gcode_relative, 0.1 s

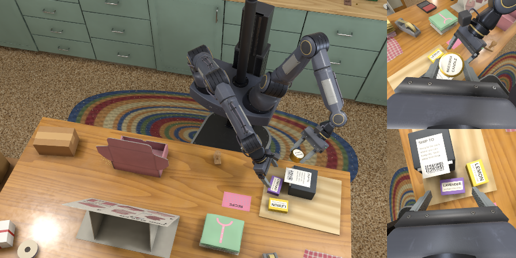R 458 362 104, -4 53 -85, 100 7 0, 101. L 391 433 228, 65 -41 -64, -53 -85 0, 56. Base. Camera 1338 440 1627, -51 -27 -82, -46 89 -1

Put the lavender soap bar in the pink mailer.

T1 G91 G1 X-0.3 Y0.3 Z-0.7
T2 G91 G1 X0.0 Y0.0 Z0.0 A0.0 B0.0 C0.0 S52.9
